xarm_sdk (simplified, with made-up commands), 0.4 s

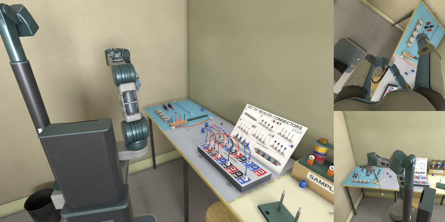R 453 -161 379, 33 -14 -93, -2 -99 14, 6, tips 0 -12 156, 97 0 156, 0 13 156, -97 0 156. Base. Camera -731 -239 731, 91 -10 -40, -14 -99 -5
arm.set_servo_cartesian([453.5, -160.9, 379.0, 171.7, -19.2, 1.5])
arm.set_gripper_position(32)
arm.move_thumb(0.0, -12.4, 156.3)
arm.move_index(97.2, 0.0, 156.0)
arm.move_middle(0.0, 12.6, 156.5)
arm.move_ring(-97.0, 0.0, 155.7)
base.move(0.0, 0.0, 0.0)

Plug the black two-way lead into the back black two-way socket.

arm.set_servo_cartesian([452.8, -160.4, 379.4, 171.7, -19.2, 1.5])
arm.set_gripper_position(0)
arm.move_thumb(0.0, 8.6, 143.4)
arm.move_index(97.1, 0.0, 156.1)
arm.move_middle(0.0, -19.2, 133.6)
arm.move_ring(-97.1, 0.0, 155.6)
base.move(-73.3, 9.0, -14.7)
